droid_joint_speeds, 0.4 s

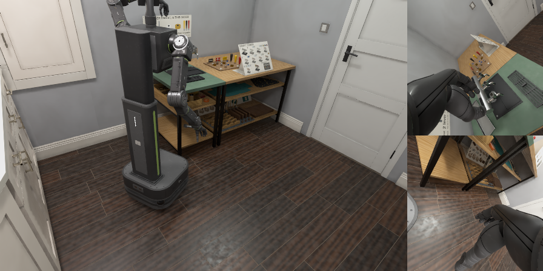R joints -40 13 0 84 0 -12 0, 162 -301 542, -7 -18 -98, 99 13 -10, 81, tips 13 -10 103, 18 89 104, 3 90 105, -11 90 102, -24 88 86. L joints 139 53 -112 89 107 -74 11, 537 266 1286, 3 8 -100, -92 39 1, 26, tips 13 -20 104, 18 -58 105, 3 -58 105, -10 -59 102, -23 -61 92. Torso joints 743. Base. Camera -1129 -978 1515, 75 38 -55, 48 -88 5

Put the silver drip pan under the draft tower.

[0.00, 0.00, 0.00, 0.00, 0.00, 0.00, 0.00, 0.00, 0.000, 0.000, 0.000, 0.000, 0.000, 0.000, 0.000, 0.000, 0.000, 0.000, 0.000, 0.000, 0.000, 0.000, 0.000, 0.00, 0.00, 0.00, 0.01, 0.00, 0.00, 0.01, 0.68, 0.000, 0.000, 0.000, 0.000, 0.000, 0.000, 0.000, 0.000, 0.000, 0.000, 0.000, 0.000, 0.000, 0.000, 0.000, 0.000, 0.083, 0.265, -0.293]
